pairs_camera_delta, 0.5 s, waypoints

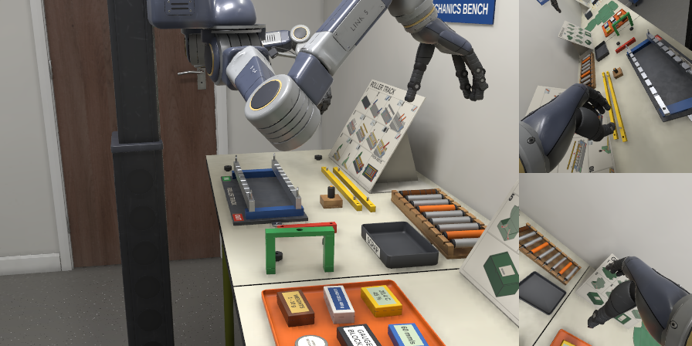R 325 -142 1044, 1 96 28, 98 -7 21, 96, tips 15 -12 123, 21 106 124, 4 106 125, -13 107 122, -28 104 102. L 152 -188 1755, 2 96 27, -31 -26 92, 26, tips 15 -26 125, 21 -67 126, 4 -67 125, -13 -68 122, -27 -69 109. Base. Camera 511, -2 -96 -28

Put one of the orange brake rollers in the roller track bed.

R: position x=+13 y=+24 z=+45 rotation rx=+0.8 ry=-10.1 rz=-3.0 grip=-22 thumb thumb_x=+0 thumb_y=+18 thumb_z=+2 index index_x=+0 index_y=-16 index_z=+1 middle middle_x=+0 middle_y=-15 middle_z=+0 ring ring_x=+0 ring_y=-15 ring_z=+0 little little_x=+1 little_y=-10 little_z=+5 | L: position x=-1 y=+0 z=+0 rotation rx=+0.0 ry=+0.0 rz=-0.1 grip=+1 thumb thumb_x=+0 thumb_y=+0 thumb_z=+0 index index_x=+0 index_y=+0 index_z=+0 middle middle_x=+0 middle_y=+0 middle_z=+0 ring ring_x=+0 ring_y=+0 ring_z=+0 little little_x=+0 little_y=+0 little_z=+0 | base forward=+0 left=+0 turn_left=+0.0
